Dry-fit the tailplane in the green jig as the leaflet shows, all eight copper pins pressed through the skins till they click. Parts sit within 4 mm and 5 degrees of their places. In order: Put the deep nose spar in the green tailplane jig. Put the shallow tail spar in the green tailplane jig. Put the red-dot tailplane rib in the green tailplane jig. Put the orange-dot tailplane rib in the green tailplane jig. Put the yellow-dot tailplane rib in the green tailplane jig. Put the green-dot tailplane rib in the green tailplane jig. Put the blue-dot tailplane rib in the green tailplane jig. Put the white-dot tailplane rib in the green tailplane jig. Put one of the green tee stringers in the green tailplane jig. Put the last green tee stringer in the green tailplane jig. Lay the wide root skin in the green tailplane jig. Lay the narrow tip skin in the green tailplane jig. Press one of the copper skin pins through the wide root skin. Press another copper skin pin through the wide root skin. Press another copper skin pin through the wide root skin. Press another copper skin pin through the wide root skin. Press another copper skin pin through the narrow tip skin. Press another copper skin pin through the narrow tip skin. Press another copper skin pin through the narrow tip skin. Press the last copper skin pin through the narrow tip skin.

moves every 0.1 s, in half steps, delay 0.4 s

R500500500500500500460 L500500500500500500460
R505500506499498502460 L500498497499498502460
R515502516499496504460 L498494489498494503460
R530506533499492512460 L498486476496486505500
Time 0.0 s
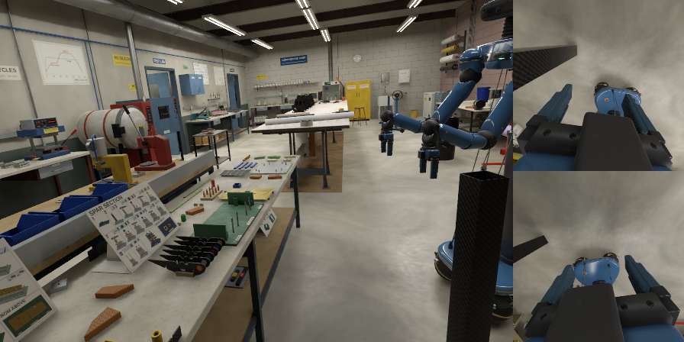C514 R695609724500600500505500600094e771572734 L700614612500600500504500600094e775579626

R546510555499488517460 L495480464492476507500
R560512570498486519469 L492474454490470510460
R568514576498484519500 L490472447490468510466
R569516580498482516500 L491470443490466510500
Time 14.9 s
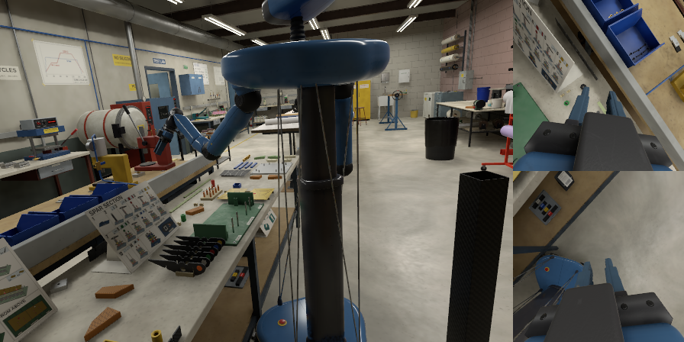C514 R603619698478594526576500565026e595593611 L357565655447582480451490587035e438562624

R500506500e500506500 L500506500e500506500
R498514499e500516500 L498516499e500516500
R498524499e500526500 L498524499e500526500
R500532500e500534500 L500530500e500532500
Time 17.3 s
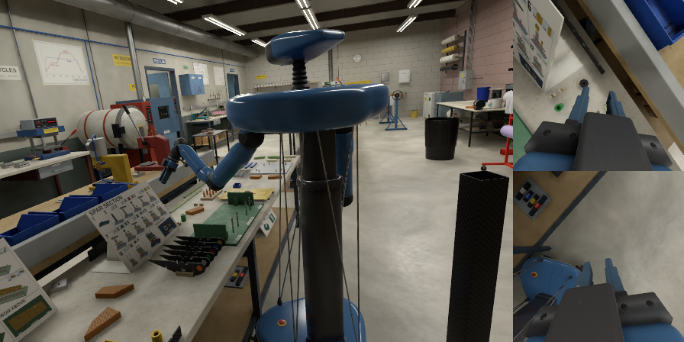C514 R603661698478594526576500565026e595632610 L357606655447582480451490587035e438601623

R500538500e500540500 L500538500e500540500
R500538500e500540500 L500538500e500540500
R500538500e500540500 L500538500e500540500
R500538500e500540500 L500538500e500540500
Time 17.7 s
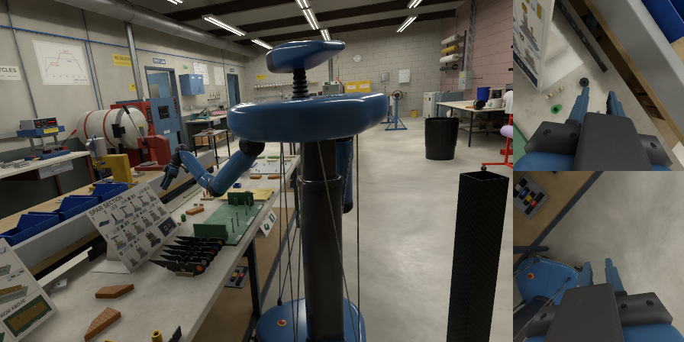C514 R603670697478594526576500565026e595641610 L357615655447582480451490587035e438610623

R500540500e500540500 L500540500e500540500
R500538500e500540500 L500538500e500540500
R500532500e500540503 L501532498e499538502
R500524500e502536504 L501522498e498532503
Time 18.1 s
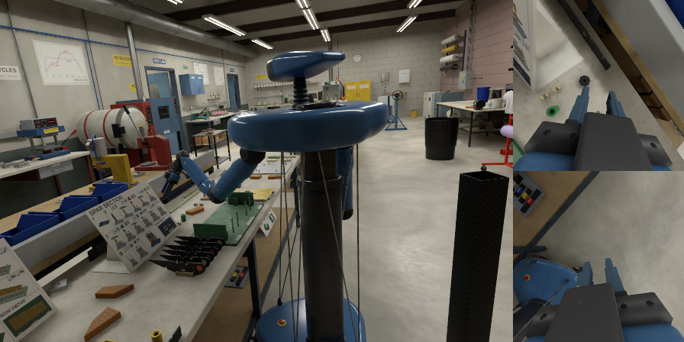C514 R603679697478594526576500565026e595650610 L357624655447582480451490587035e438619623

R500514500e500522503 L500514500e498518503
hold
R501502498
hold
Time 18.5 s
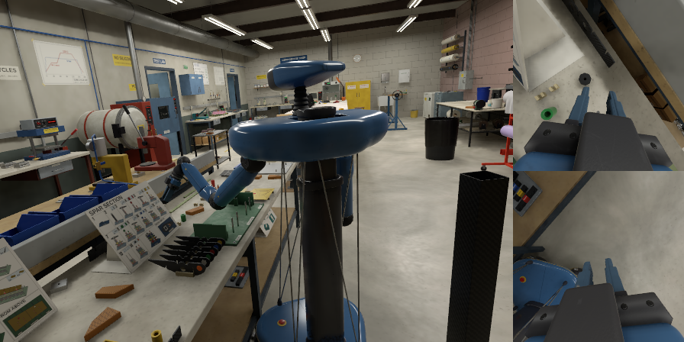C514 R603686698478594526576500565026e595659611 L357632655447582480451490587035e438628623

hold
hold
L494500495502496501500
R500500500 L484500491502490501500
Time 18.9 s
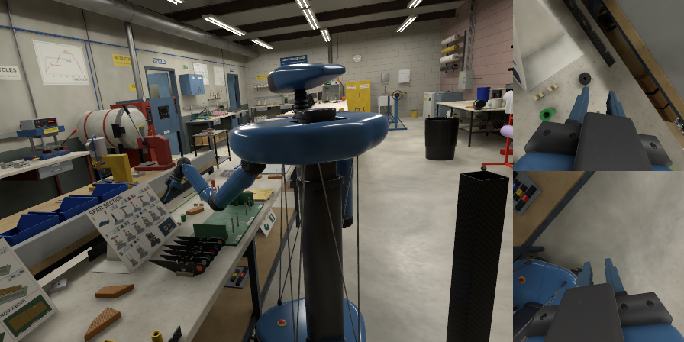C514 R603688697478594526576500565026e595661611 L357633655447582480451490587035e437630624

L471498485502482504500
L460496480504476508500
L451494475506472509500
L446494472507470508500
L446494472506468509500
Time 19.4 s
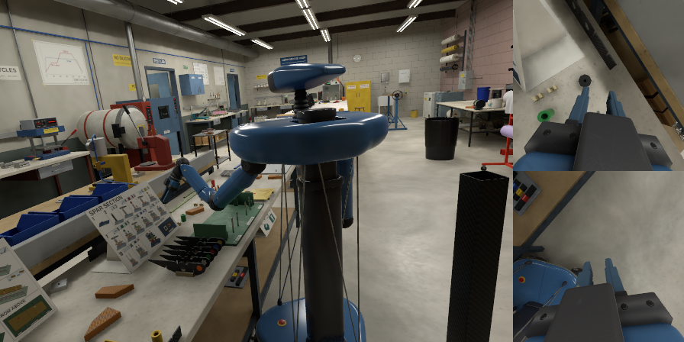C514 R603688697478594526576500565026e595661611 L355633654448582478447489584035e436629623

L446496472506468509500
L448496473507468510500
L448494473507468510500
L446494472506468509500
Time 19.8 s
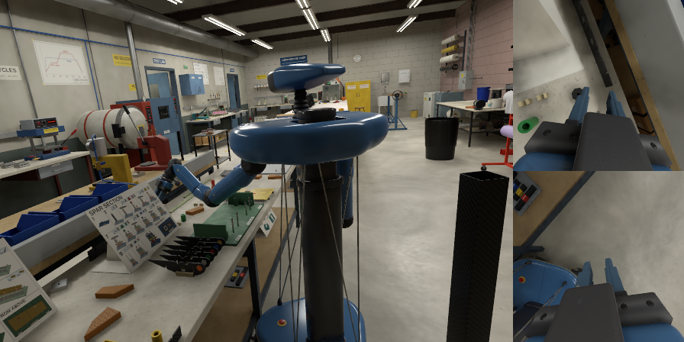C514 R603688698478594526576500565026e595661611 L344632648449580469431482570035e431624623

L448494473506468509500
L451496475507470508500
L457496477507474508500
L468496483505480506500
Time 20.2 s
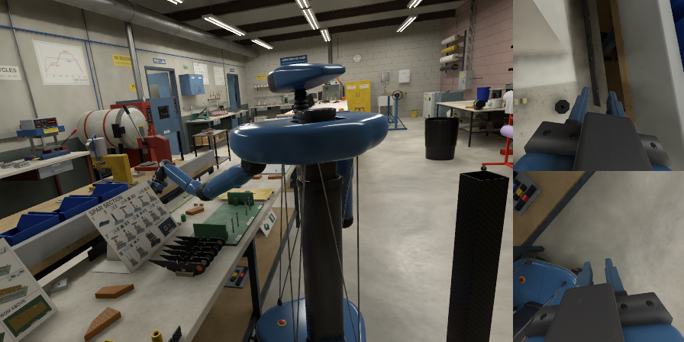C514 R603688698478594526576500565026e595661611 L332631642452578460417474550035e423614623

L482498491502488504500
L492498497
hold
hold
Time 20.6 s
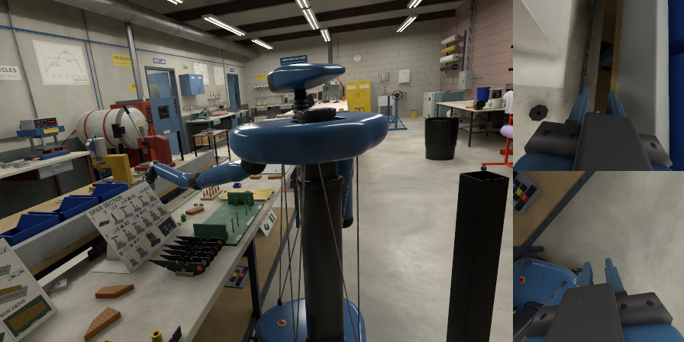C514 R603688698478594526576500565026e595661611 L322630637457577453410467529035e415599623

hold
hold
hold
hold
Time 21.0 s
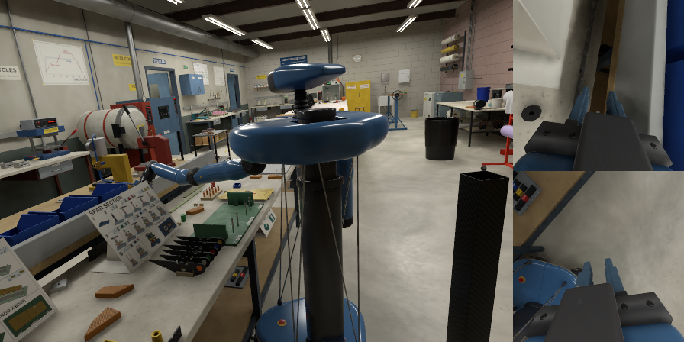C514 R603688698478594526576500565026e595661611 L320630636457577452410466526035e413592623

L505510494
L510524487
L511546478
L513560470
L509564464
L504558465
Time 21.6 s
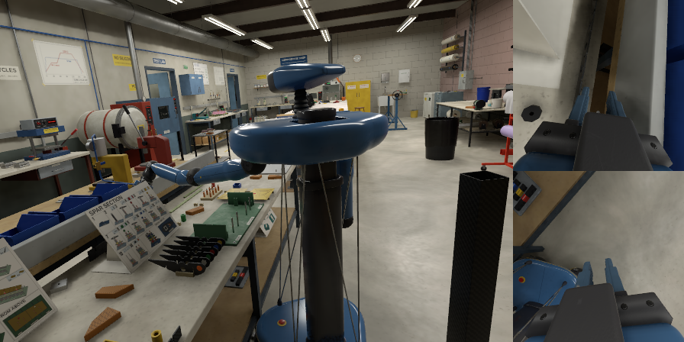C514 R603688698478594526576500565026e595661611 L320631636457577452410466526035e414594623

L497544470
L495532476
L496520485
L498510493
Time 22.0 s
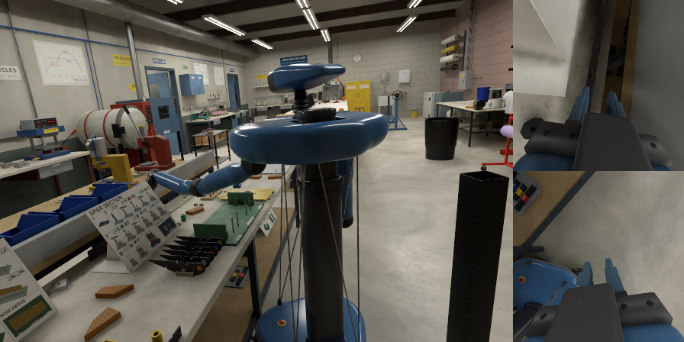C514 R603688698478594526576500565026e595661611 L323643630458577452410466526035e417608619

hold
hold
hold
hold
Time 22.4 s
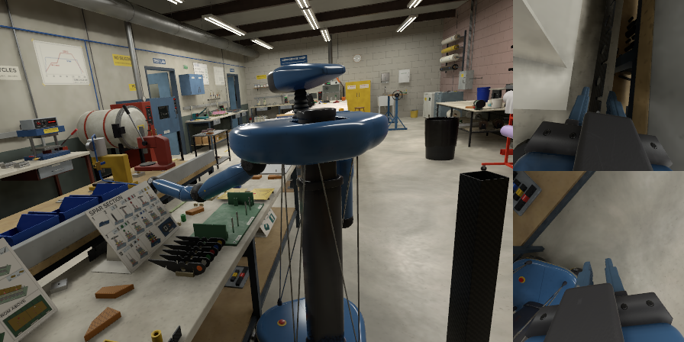C514 R603688697478594526576500565026e595661611 L322651625458577452410466526035e418613615

L500500500500500500466
hold
hold
hold
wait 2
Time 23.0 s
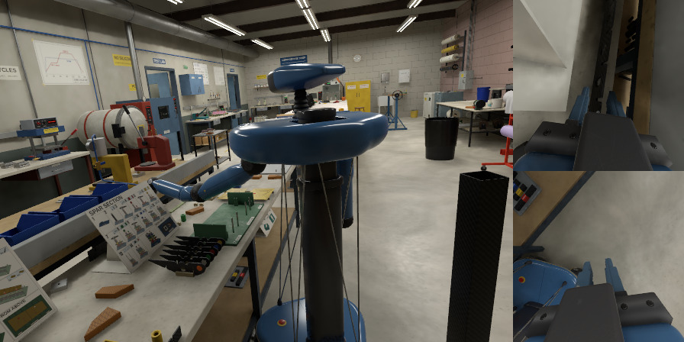C514 R603688697478594526576500565026e595661611 L322651624457577452410466526035e418613615

L500496500
L504488505
L505478514
L508460526
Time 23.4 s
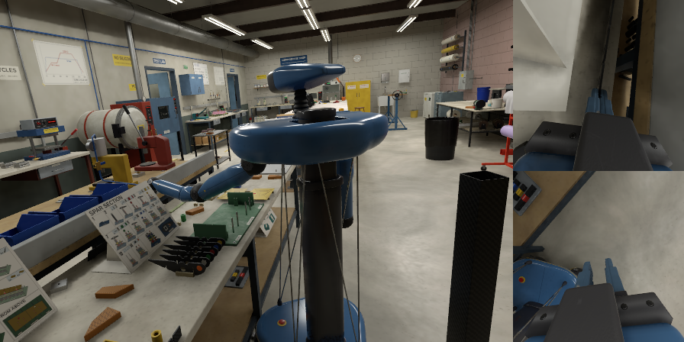C514 R603688698478594526576500565026e595661611 L322651624458577453410466526004e417613615

L511444538
L513432545
L515428544
L511428536
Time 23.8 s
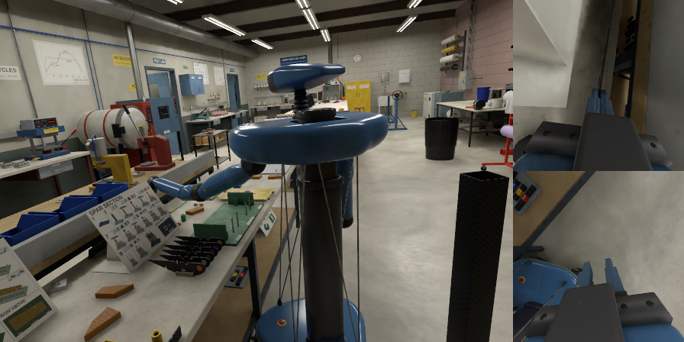C514 R603688697478594526576500565026e595661611 L323648626458577453409466526004e418612616

L507434523
L503448512
L502468504
L501484498
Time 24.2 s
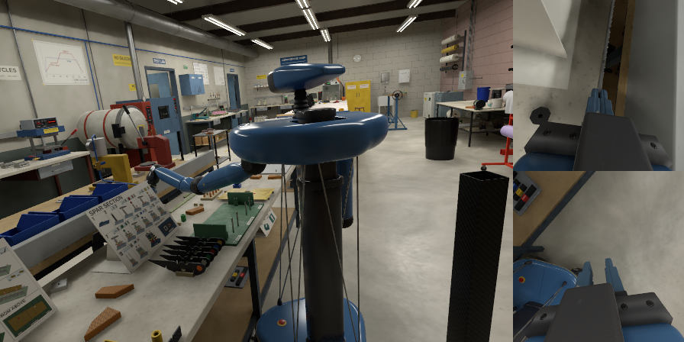C514 R603688698478594526576500565026e595661611 L325634636458577453410466526004e417605622

hold
hold
L500500500
hold
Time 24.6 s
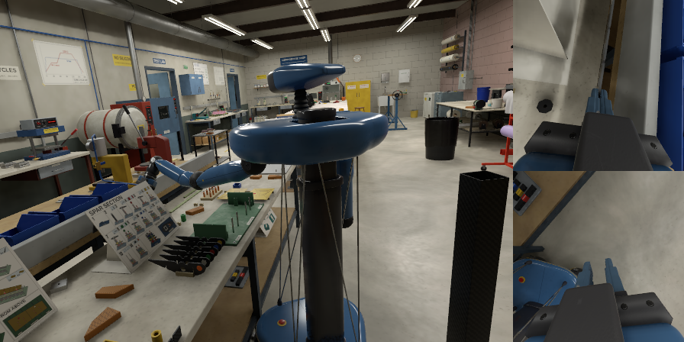C514 R603688697478594526576500565026e595661611 L326624638458577453409466526004e416599624

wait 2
R500498500 L500496500
R500492500 L500490500
R500484500e500486500 L501484498e500488500
R500476500e500474497 L501476498e501478498
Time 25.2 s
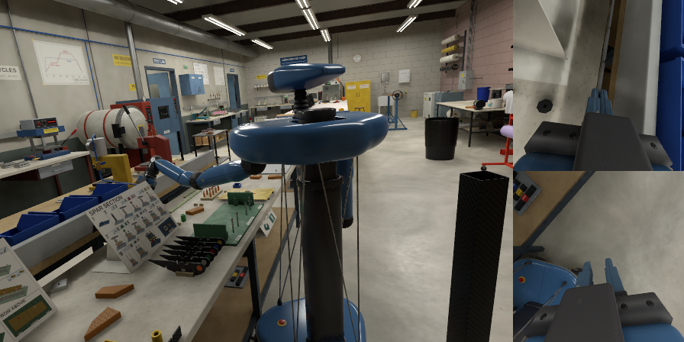C514 R603688698478594526576500565026e595661611 L326624638458577453410466526004e416599624

R501470498e500466497 L501468498e500470500
R501466498e500464500 L501462498e500464500
R500458500e502460501 L500456500e500460500
R500450500e502458504 L500448500e499456502
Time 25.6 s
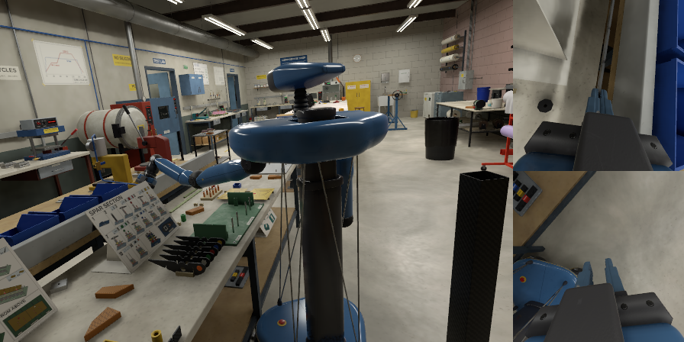C514 R603685698478594526576500565026e595660611 L326621638458577453410466526004e416597625

R500452500e500460503 L500452500e500458500
R500456500e500460503 L500454500e500460500
R500460500e500460500 L501458498e500462500
R500460500e500460500 L500458500e500462500
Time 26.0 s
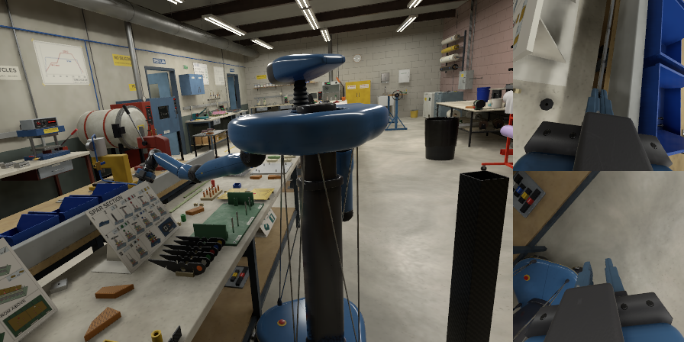C514 R603677697478594526576500565026e595653611 L326613638458577453410466526004e416589624

R501462498e500460500 L500462500e502462501
R501460498e500460500 L502460501e502462501
R500462500e500460500 L503460500e502462501
R500462500e500460500 L501462498e500462500
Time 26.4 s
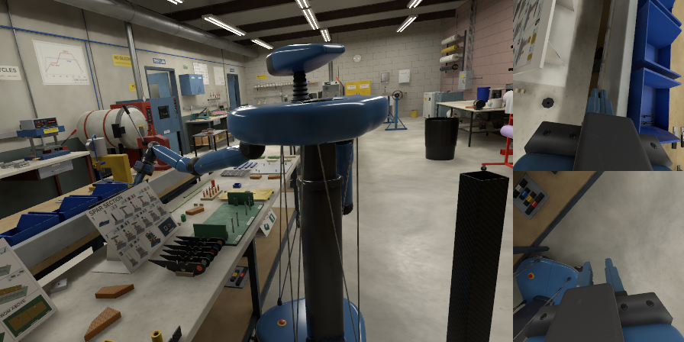C514 R603667698478594526576500565026e595644612 L326603638457577453410466526004e416580625

R500460500e500460500 L500460500e500462500
R500460500e500460500 L500458500e500460500
R500460500e500460500 L500458500e500462500
R501462498e500460500 L501460498e500462500
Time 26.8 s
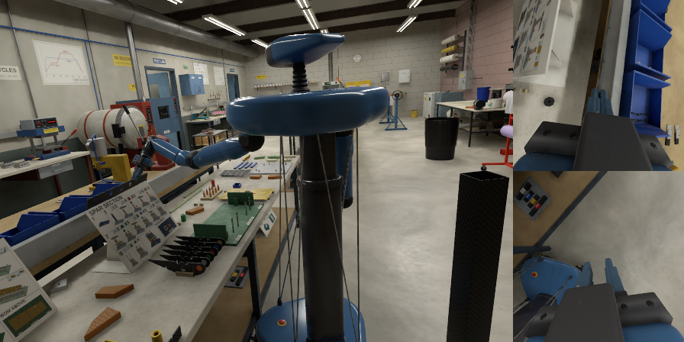C514 R603658698478594526576500565026e595635612 L326594638458577453410466526004e416571625

R501462498e500460500 L501460498e500462500
R502458501e500460500 L500458500e500460500
R500458500e500460500 L500458500e500460500
R500462500e500460500 L500458500e500462500
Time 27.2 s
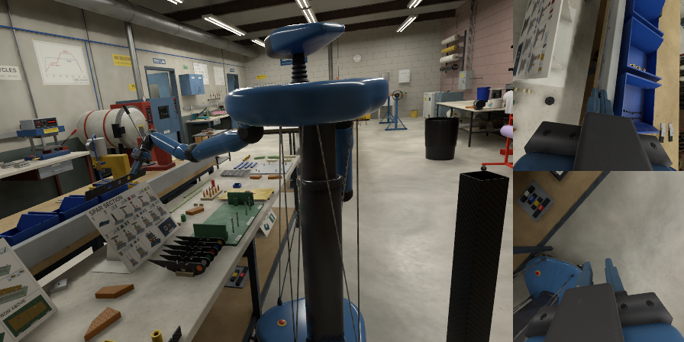C514 R603650698478594526576500565026e595626612 L326586638458577453410466526004e416563625

R501464498e498460499 L501460498e500464500
R501460498e500460500 L501458498e500462500
R500460500e500460500 L500460500e500462500
R500462500e500460500 L500462500e500462500
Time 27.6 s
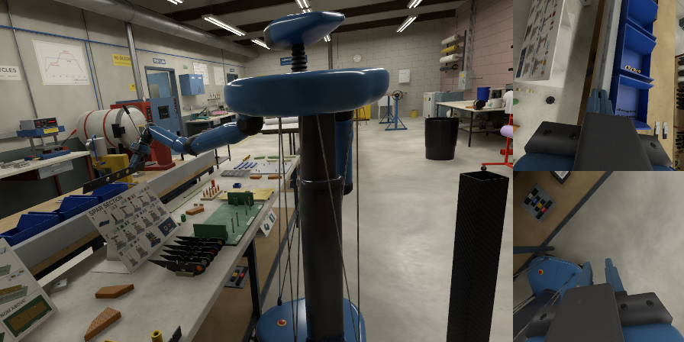C514 R603641698478594526576500565026e595618612 L326577638458577453410466526004e416554625

R500462500e500460500 L500460500e500462500
R500460500e500460500 L500458500e500462500
R500460500e500460500 L501458498e500462500
R503458500e500460500 L503458500e500462500
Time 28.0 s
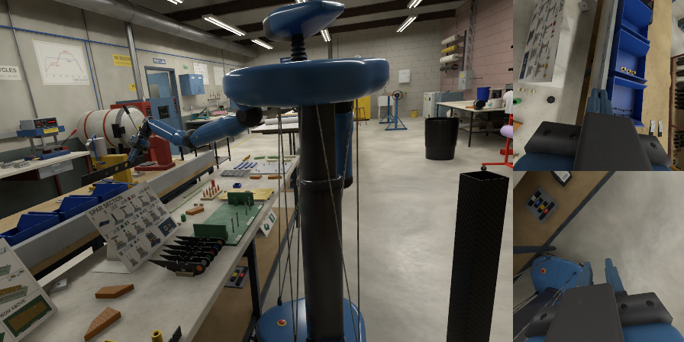C514 R603632698478594526576500565026e595609612 L326568638458577453410466526004e416545625

R501458498e500460500 L501458498e500460500
R500460500e500460500 L500460500e500460500
R500462500e500460500 L500460500e500462500
R500462500e500460500 L500460500e502462501
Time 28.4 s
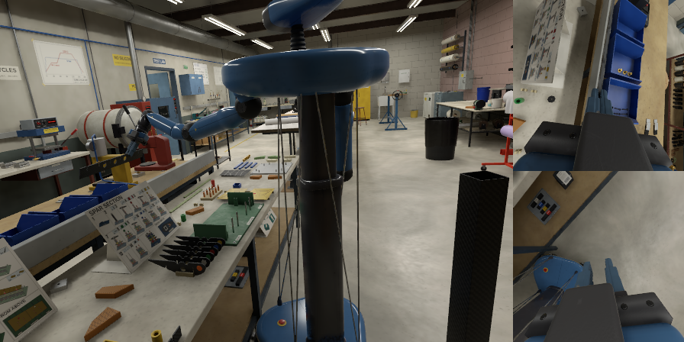C514 R603624698478594526576500565026e595600612 L326560638458577453410466526004e416537625

R500462500e500460500 L500460500e500462500
R501466498e500460497 L501464498e502464501
R501472498e499460494 L501470498e503468500
R500480500e500472497 L500478500e503476500
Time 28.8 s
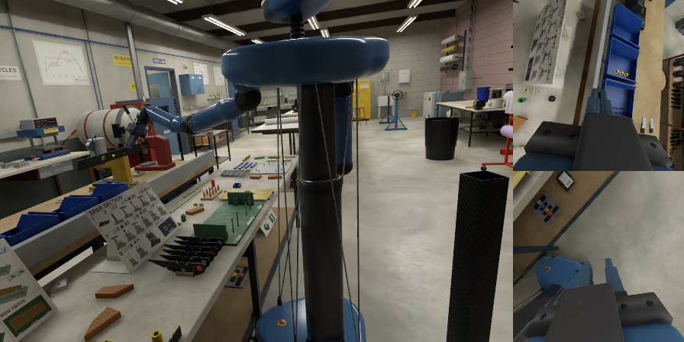C514 R603615698478594526576500565026e595592612 L326551638458577453410466526004e416528625

R500488500e500486500 L500488500e500488500
hold
hold
hold
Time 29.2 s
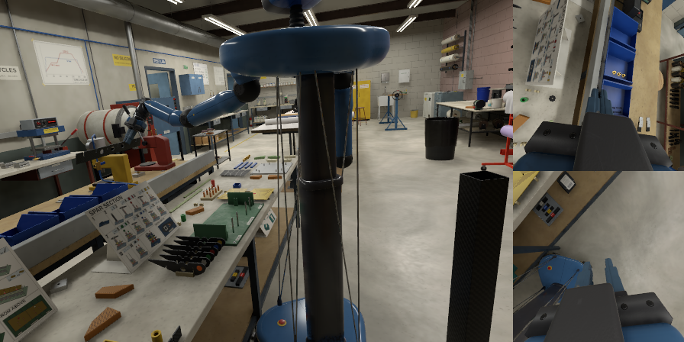C514 R603608697478594526576500565026e595583611 L326544638458577453410466526004e416520624

B500499503
B500498510
L501496498 B500495520
L501496498 B500492529
B500489538
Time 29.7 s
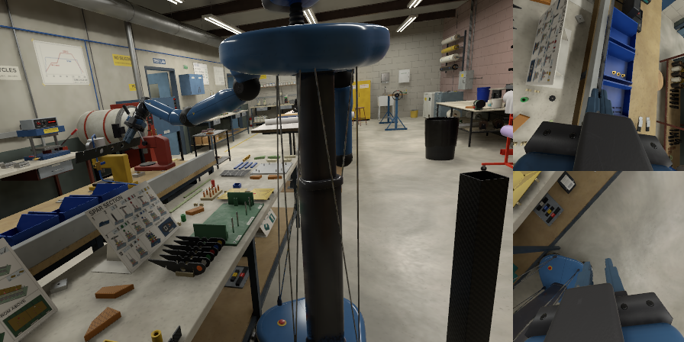C514 R603607698478594526576500565026e595581611 L326544638458577453410466526004e416518624

B500488546
R503500500 B500486553
B500484560
B500482566
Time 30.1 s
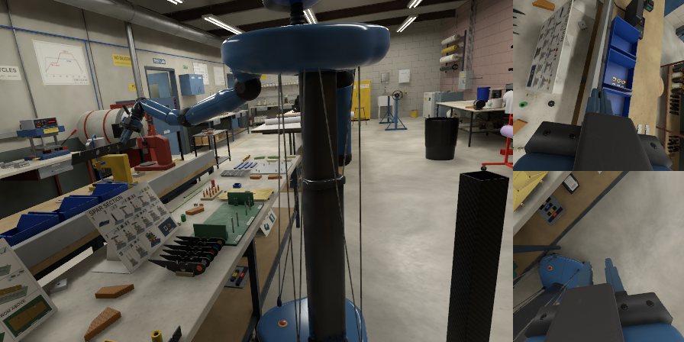C514 R598607701477594525573500569026e595581614 L324544627460577450408466521004e415518618

B500481571
L503496500499500502500 B501480575
B501480578
L502498501 B501479579
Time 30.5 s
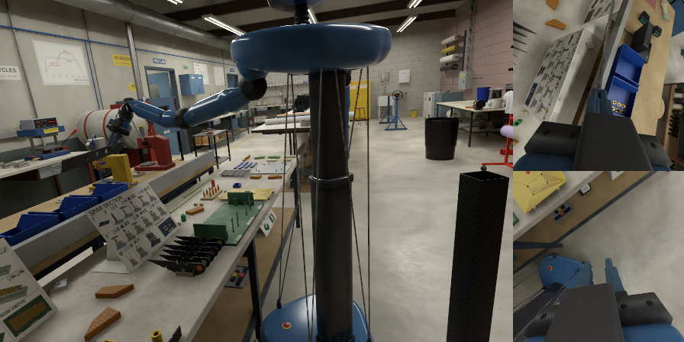C514 R583607709473594521561500579026e593581623 L325543593469577445406466506004e416518598

B501479581
L500498500 B501479581
B500479578
B500480575
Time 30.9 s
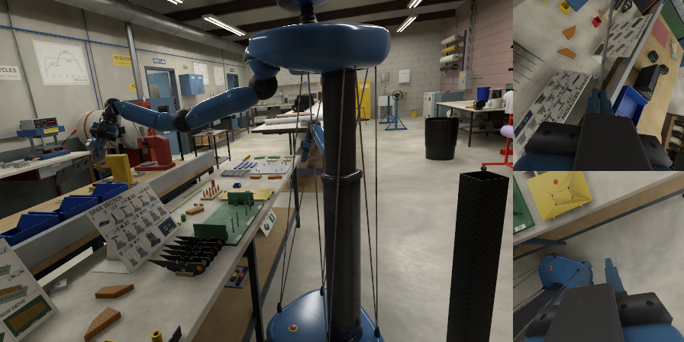C514 R559607717469594514541500591026e589581635 L334543545482577439407466485004e421519571

B500481572
B501482567
B500484561
B500486555
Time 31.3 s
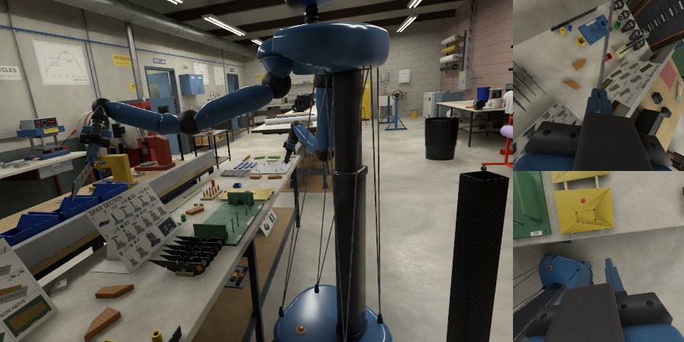C514 R535607719467594507521500598026e581581647 L352543502495577436413466465004e434519544

B500488547
B500489539
B500492531
B500494522
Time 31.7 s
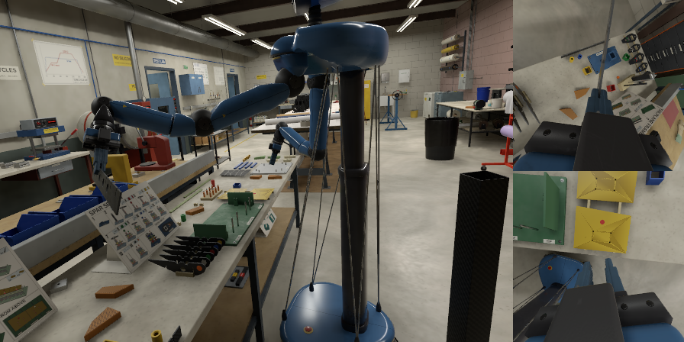C514 R510607715466594499497500600026e572581655 L383543462510577437423466446004e450519524

B500497512
hold
hold
L501500506498504499500
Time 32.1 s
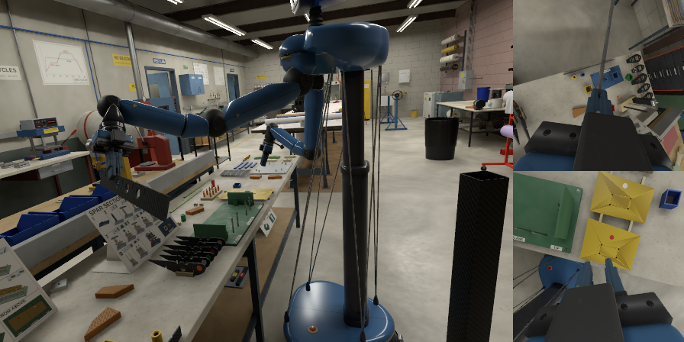C514 R497607711466594495485500599026e566581659 L403543444518577439431466436004e462519513

L502498514497510498500
L502498527494520498500
L503498540493528500500
L502500550492532497500
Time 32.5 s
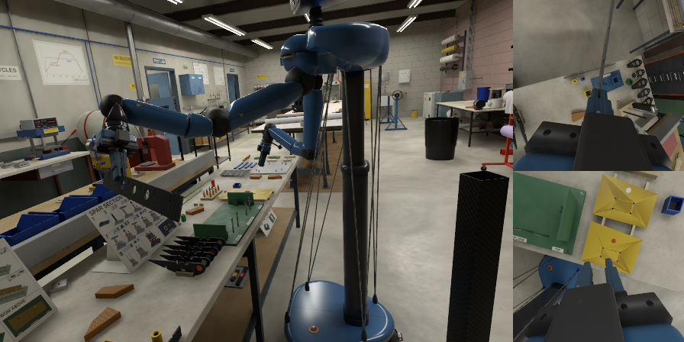C514 R495607710466594494483500599026e565581659 L406543441519577439432466435004e463519512

L503500552491534496500
L503500552491536496500
L503500552492536497500
L502500554491536498500
